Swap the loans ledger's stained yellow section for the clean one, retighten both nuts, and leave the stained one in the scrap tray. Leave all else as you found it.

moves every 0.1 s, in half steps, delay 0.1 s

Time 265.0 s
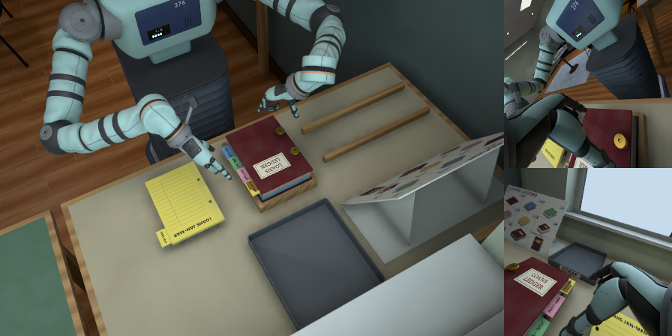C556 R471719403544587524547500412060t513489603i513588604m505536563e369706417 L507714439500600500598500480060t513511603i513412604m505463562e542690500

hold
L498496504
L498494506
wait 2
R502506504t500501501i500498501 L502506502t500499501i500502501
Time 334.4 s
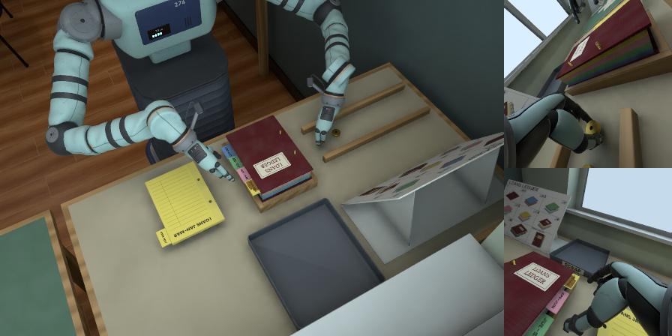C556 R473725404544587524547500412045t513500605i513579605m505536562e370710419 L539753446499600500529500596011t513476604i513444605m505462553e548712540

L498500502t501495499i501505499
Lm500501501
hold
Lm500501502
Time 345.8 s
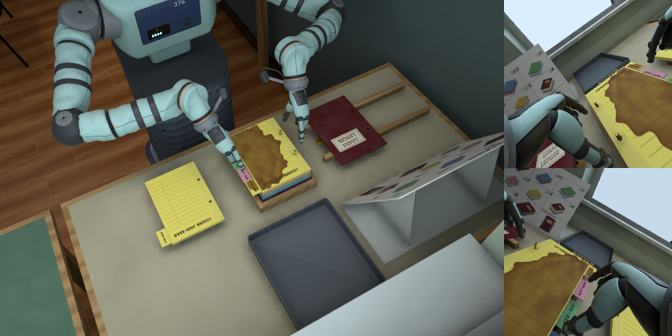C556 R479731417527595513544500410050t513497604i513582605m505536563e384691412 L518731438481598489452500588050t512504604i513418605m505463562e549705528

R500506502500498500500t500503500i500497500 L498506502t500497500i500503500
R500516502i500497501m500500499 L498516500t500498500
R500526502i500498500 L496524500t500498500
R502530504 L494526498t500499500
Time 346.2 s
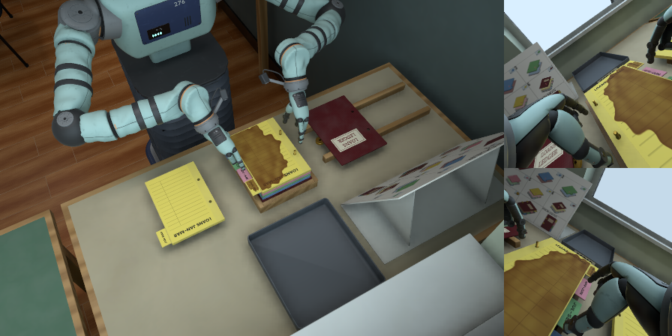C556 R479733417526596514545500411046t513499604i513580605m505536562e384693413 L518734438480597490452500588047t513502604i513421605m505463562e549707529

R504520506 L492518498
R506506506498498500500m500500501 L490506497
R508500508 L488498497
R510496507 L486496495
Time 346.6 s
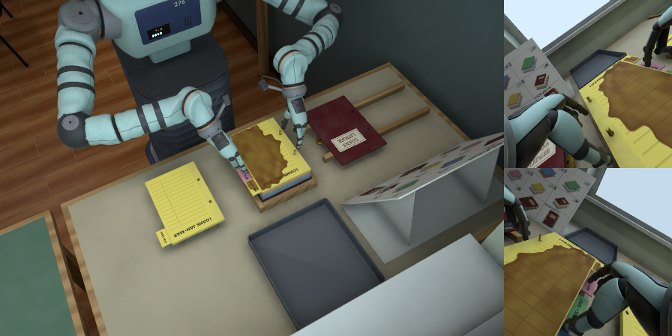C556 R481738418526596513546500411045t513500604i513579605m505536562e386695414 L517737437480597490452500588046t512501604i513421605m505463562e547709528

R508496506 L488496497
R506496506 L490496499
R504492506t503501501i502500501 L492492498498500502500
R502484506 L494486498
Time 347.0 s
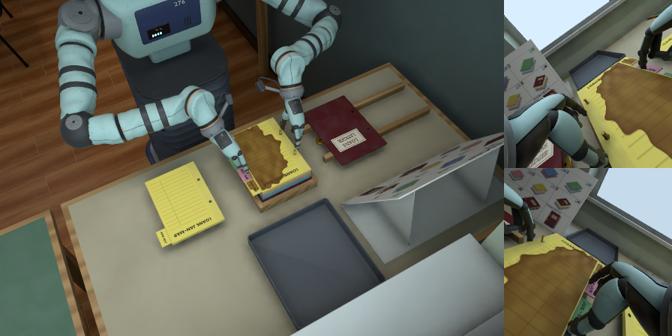C556 R482737418526596513546500411045t509499604i511579605m505536563e387695414 L515737437481598489452500587046t508501604i510421605m505463562e547709527

R502474506 L494476500t505499501
R502468506t504499500 L492468500t505499500i503500501
R502466506t505500500m500500499 L492466500
R502468506 L494466500t506500500i504501501
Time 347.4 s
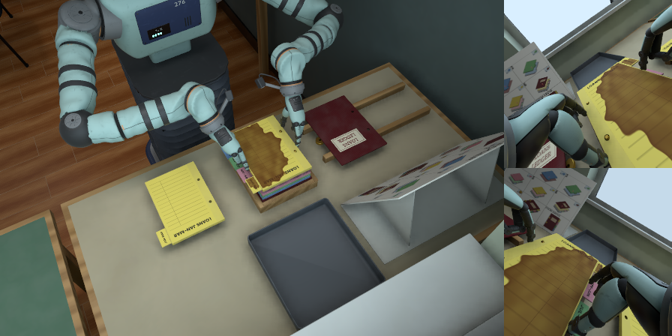C556 R482733419526596513546500411045t508500604i510580605m505536563e388692413 L515732437480597489451500587045t508500604i510420605m505463562e548706526

R502472504 L494472498t506499501
R502478504m500500499 L492480498t507499501
L492488500i505501501
Lt508500500
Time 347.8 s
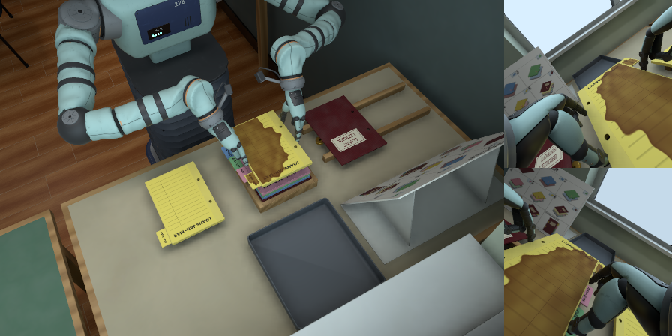C556 R482728418526596513546500411045t508500604i510580605m505536562e388690413 L516728437480597489451500587045t508500604i511421605m505463562e549704525

Lt508500500i505501500
R502494506 Lt506500500i503501500
Lt504499500i502501500m500500499 B501500500
Lt503499501i501502501 B508500500
B522499500
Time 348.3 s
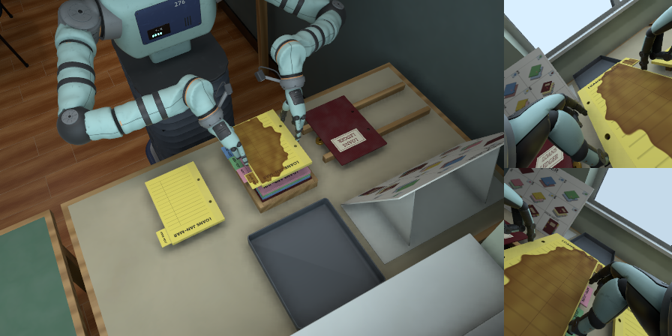C556 R482728418526596513546500411045t508500604i510580605m505536561e389690411 L516728437481597489451500587045t509500604i511421605m505463562e550704524

B535498499
B543497498
B545497499
B541497499
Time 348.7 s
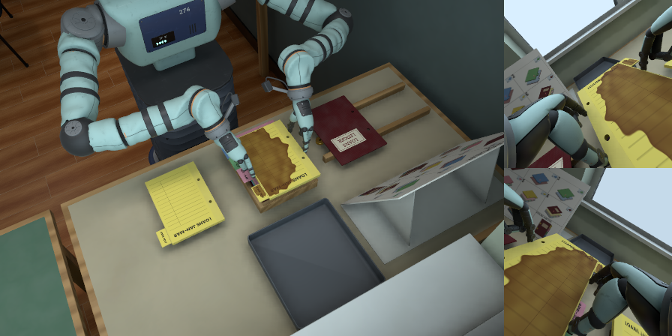C556 R489729403525596513545500411045t508500604i510580605m505536561e396690396 L523729421480597489452500587045t508500604i510421605m505463561e557704507

B531498499
B516499499
R497488514500500498500
hold
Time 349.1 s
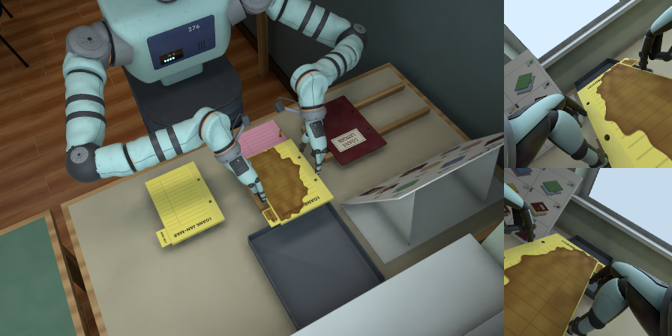C556 R493729392526596513545500411045t508500604i510580605m505536561e399690388 L527729410480597489452500588045t508500604i510421605m505463561e561704500

hold
R506500500
hold
hold
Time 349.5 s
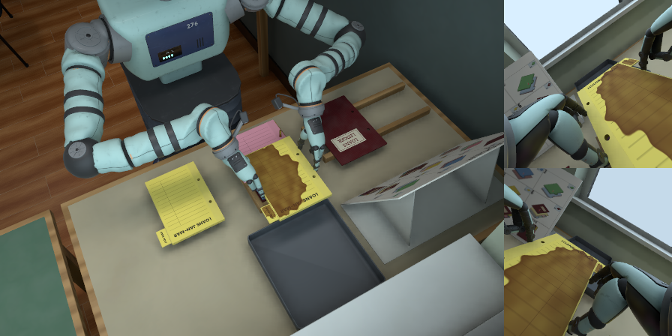C556 R493728393526596513545500411045t508500604i510580605m505536561e399690388 L526728411480597489452500588045t508500604i510421605m505463561e560704499

hold
hold
hold
R502496502 L494496496
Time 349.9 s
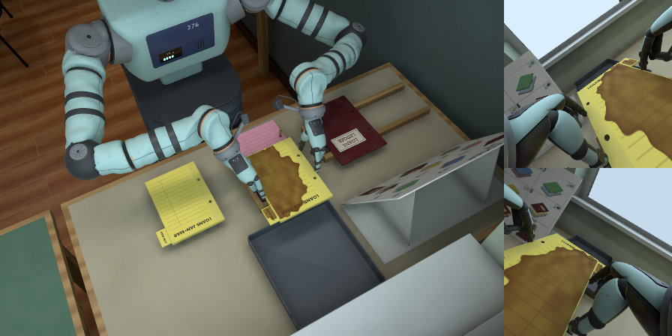C556 R493728393526596513545500411045t508500604i510580605m505536561e399690388 L526728411480597489452500588045t508500604i510421605m505463561e560704499

R505496488 L497496484
R510496469 L500496466500500500500
R517496443 L507496438
R524498419502498498500 L514498413500500500500
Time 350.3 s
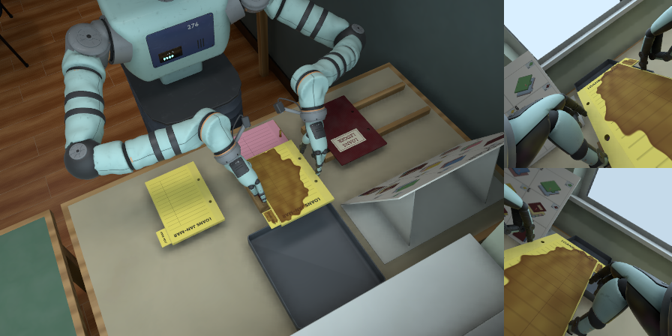C556 R494728388526596513545500411045t508500604i510580605m505536561e399690388 L528728406480598490451500587045t508500604i510421605m505463561e558704493

R527504404 L517502403502500500500
R527510402 L519508399
R527520404 L519520399
R525532411500500496500 L517532405
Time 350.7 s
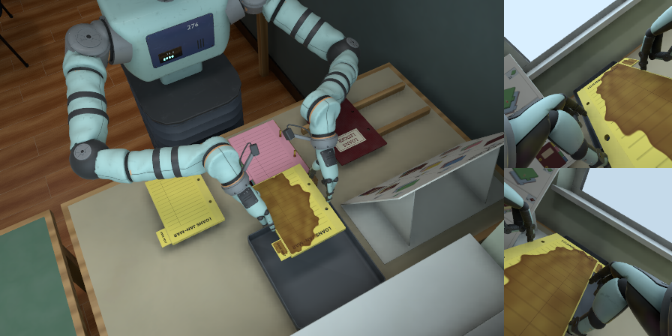C556 R500731366525596515546502411045t508500604i510580605m505536561e404691389 L534731384480598492451497587045t508500604i510421605m505463561e550703477

R524540423 L514542419
R519546439 L509546433
R512552463 L502550460
R507552488 L497552482
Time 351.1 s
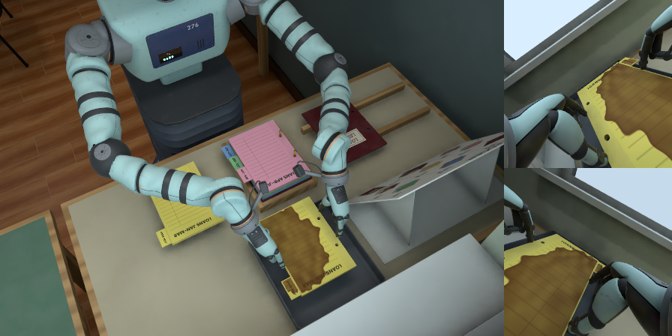C556 R504742349526595516546502411045t508500604i510580605m505536561e414695393 L538741367480598492451497587045t508500604i510421605m505463561e540704466

R504542500 L494544494
R502530506 L494530500
R502516506 L492516500
R504506506 L492506500
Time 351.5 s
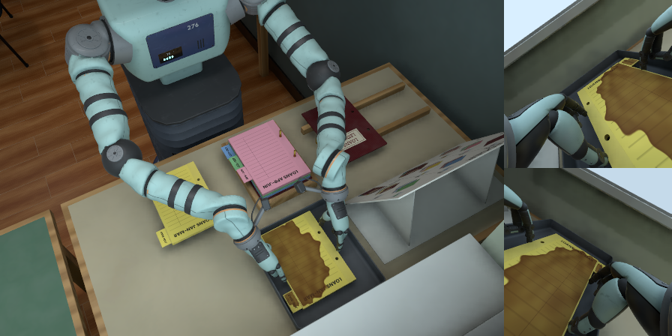C556 R505752348526595515545502411045t508500604i511580605m505536561e416699395 L538751366481598491451498587045t508500604i510421605m505463561e538707465

hold
R502496508
hold
hold
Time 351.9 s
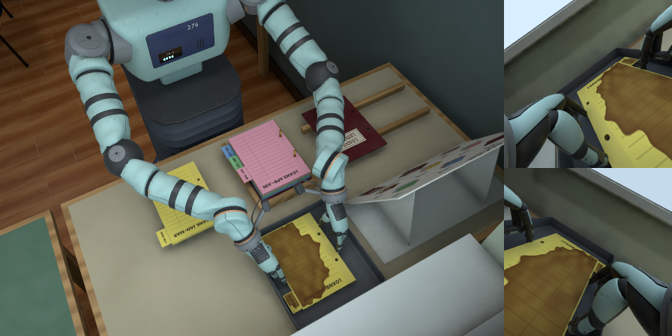C556 R505752348527595515545501411045t508500604i511580605m505536561e416699395 L538752366481598491451499587045t508500605i510421605m505463561e538707466

R500496506i502499500 L496496502
R496494504t505499500i502500500 L500494504t505500500i503500500
R492484502t504498500i502501500m500500501 L502482506t504502500i502498500m500500501
R490470501t503497500i501503500 L504468508t503504500i501497500
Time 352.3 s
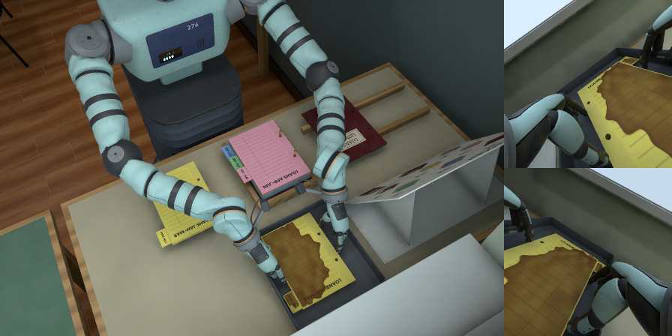C556 R504751347527595515546501411046t511500604i512580605m505536561e415699395 L539751366481598491451499587045t510500605i512421606m505463561e539707466

R488446505t502497500e485474487 L503446512t502504500
R485428511e477464481 L497428518t501502500
R477420527 L486420531
R470422544 L474422545
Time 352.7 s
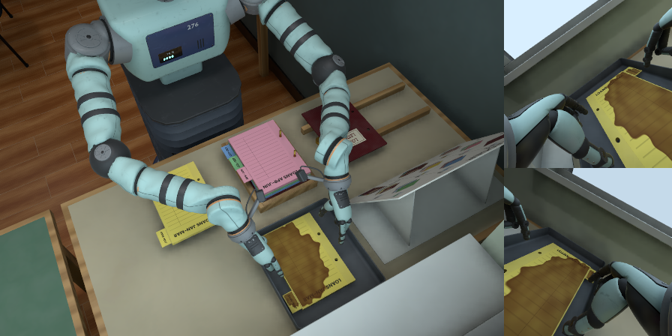C556 R501738350527595514545501411050t512497604i513582605m505536562e408693391 L538737370481598490451499587050t513504605i512418606m505463562e544704469

R455438560 L461438562
R442456573 L448458575
R434470577 L438470579e528502537
R428480574 L432480576500500502500
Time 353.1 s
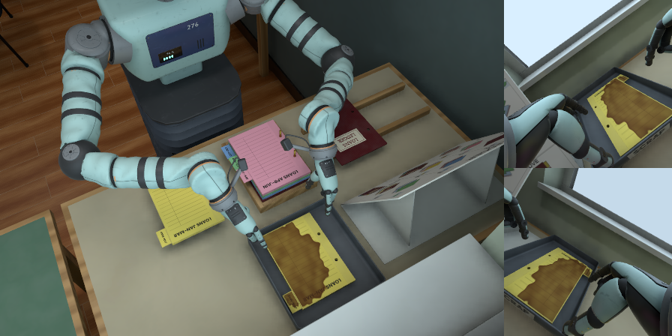C556 R489728365527595514545500411050t512497604i513582605m505536562e391689387 L527727385481598489451500587050t513504605i512418606m505463562e551704478

R419486552504498498500 L423488554498500506500
R407492525506498494500 L411492529497500512500
R396498503507498490500 L402498507495500516500
R391500488507498490500e385482530 L398502493493502516500
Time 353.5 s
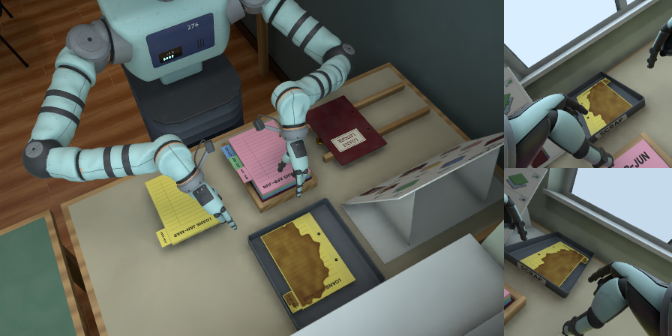C556 R469726371532593516546500411050t512497604i513582605m505536562e369688389 L508726392474595485451500587050t513504605i512418606m505463562e549707478

R389500482507498488500e390472538 L395502487491500516500
R391500482507500488500 L397502489491500518500
R393502483507500488500 L401502489491500518500
R403498485507498490500 L409502491489500517500
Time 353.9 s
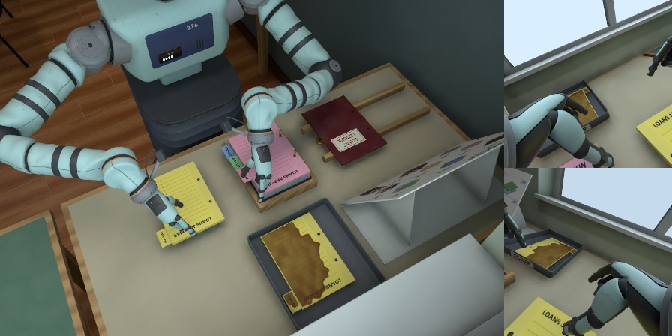C556 R446727367541589521546500411050t512497604i513582605m505536562e345680399 L485726389462590479451499587050t513504605i512418606m505463562e538713470

R429498488504498492500 L434502493493500512500
R456498494502500494500 L460498496494500506500
R480498499 L482498501496500504500
hold
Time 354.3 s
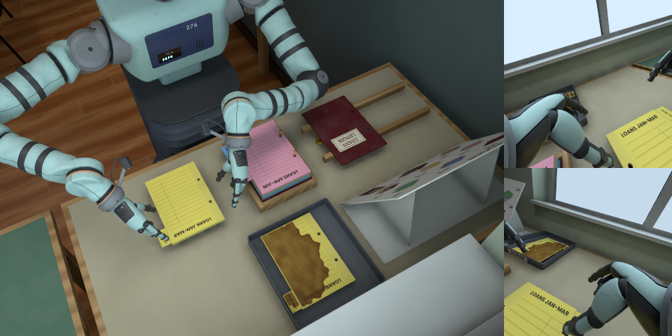C556 R434727365545586523547499412050t512497604i513582605m505536562e337675406 L474727387456587475451500587050t513504605i512418606m505463562e532716467

hold
hold
L500496502
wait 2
R502496504
hold
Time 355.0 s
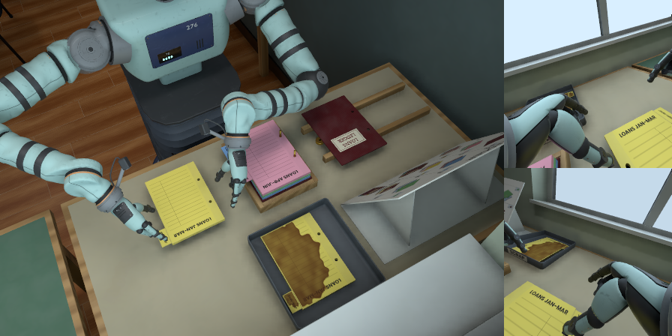C556 R434727365545586523547500412050t512497604i513582605m505536562e337675406 L474727387456586475451500587050t513504605i512418606m505463562e532716467

R502498504
hold
hold
B496500500
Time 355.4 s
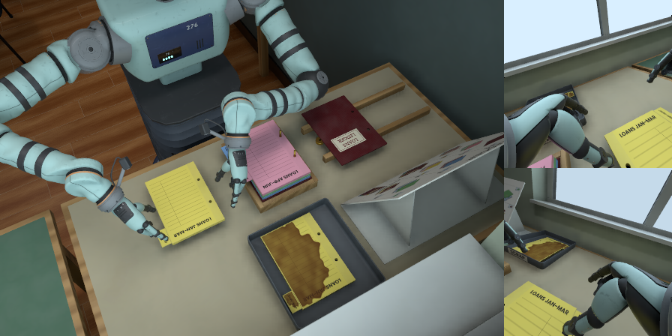C556 R435727365545586523547499412050t512497604i513582605m505536562e337675406 L474727387456586475451500587050t513504605i512418606m505463562e532716467

B483499500
R498492506500500500500 B469497499
B460497499
B459497499
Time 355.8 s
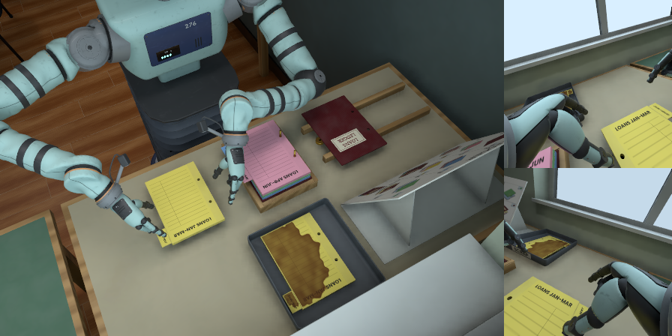C556 R430727372545586524547500412050t512497604i513582605m505536562e330674416 L469727394456586476451499587050t513504605i512418606m505463562e526716477

B468498499
R508504494 B484499499
hold
L509506488502500500500
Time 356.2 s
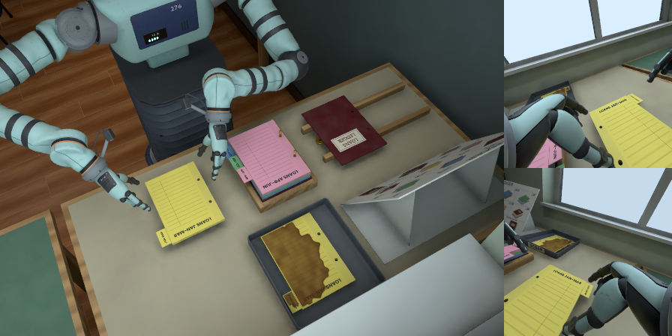C556 R422726384545586523546499411050t512497604i513582605m505536562e326675423 L462726406456586475451500587050t513504605i512418606m505463562e521716484

hold
hold
hold
hold
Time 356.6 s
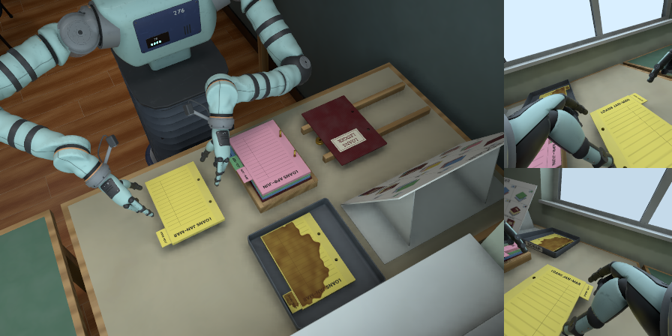C556 R423727383545586523547500411050t512497604i513582605m505536562e326675424 L463727404456587476451500587050t513504605i512418606m505463562e521716484

hold
hold
hold
R500512504t500503500i500498500 L500512504t500499500i500501500
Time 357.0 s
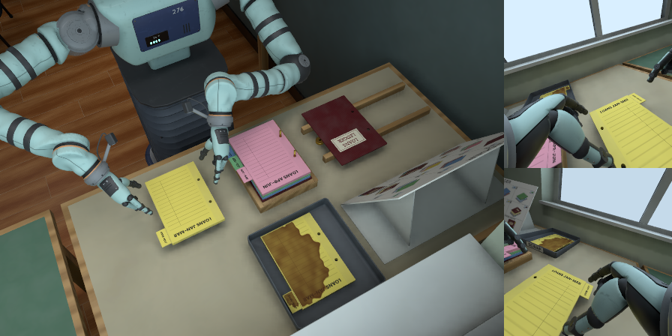C556 R423727382545586524546500411050t512497604i513582605m505536562e326675423 L463727404456587476451500587050t513504605i512418606m505463562e521716484

R500532506t500503501 L500532504
R502554504500502500500m500500499 L502552502t500499500m500500499
R502568502t500502500i500498500m500501500 L502566500m500500501
R502564504498502502500m500500499 L500562500t500499500m500500499
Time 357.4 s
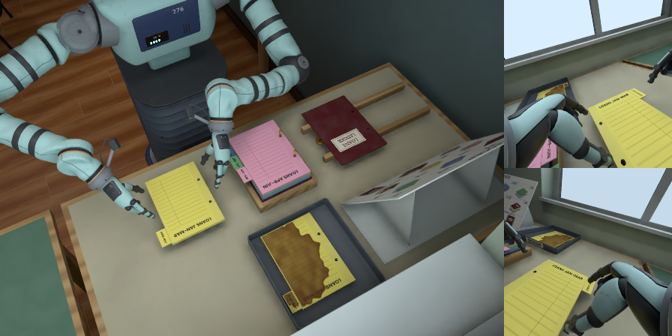C556 R423736383545586523546500411046t512499605i513580605m505536562e327682423 L463736404456587476451500587048t513502605i512419606m505463562e520722488

R504550506 L500548502t500498500i500501500m500500501
R504532506t500499500m500500501 L498532502t500499500m500500499
R506516506500500500500 L496518500
R508506506 L492506498m500500501
